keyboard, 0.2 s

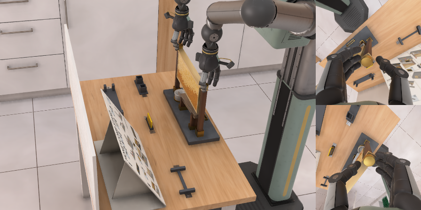R 135 979 1814, 3 100 4, 62 -5 79, 36, tips 0 -28 145, 23 26 146, 0 26 147, -23 26 147. L 225 981 1493, 2 100 5, -46 5 -89, 36, tips 0 28 145, 23 -25 146, 0 -26 147, -23 -26 146. Base. Camera 1266, 2 59 81, 100 -3 0

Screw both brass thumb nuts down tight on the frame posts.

R> a1 f2 x5 thumb 0 4 -1 middle 0 -2 0 ring 0 -1 0 L> a1 f1 w2 x4 thumb 0 -3 -1 middle 0 1 0 ring 0 1 0
